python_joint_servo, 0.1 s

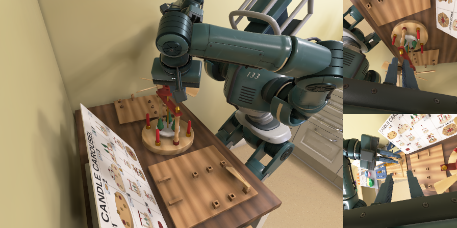R joints 133 34 -84 104 -67 61 -91, 401 23 1218, 44 64 -63, 6 -73 -68, 30. L joints 134 24 -126 62 -17 100 89, 470 125 1133, -30 -43 -85, 82 -57 0, 11. Torso joints 286. Base. Camera 699 553 1388, -37 -75 -55, -90 43 2
right.servo_j([2.321, 0.587, -1.461, 1.818, -1.177, 1.072, -1.589])
right.gripper.move(0.030)
left.servo_j([2.347, 0.420, -2.192, 1.085, -0.293, 1.750, 1.550])
left.gripper.move(0.011)
torso.move(0.286)
base.move(0.000, 0.000, 0.000)

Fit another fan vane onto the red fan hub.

right.servo_j([2.316, 0.585, -1.466, 1.824, -1.186, 1.064, -1.582])
left.servo_j([2.346, 0.419, -2.192, 1.083, -0.293, 1.751, 1.549])
left.gripper.move(0.007)
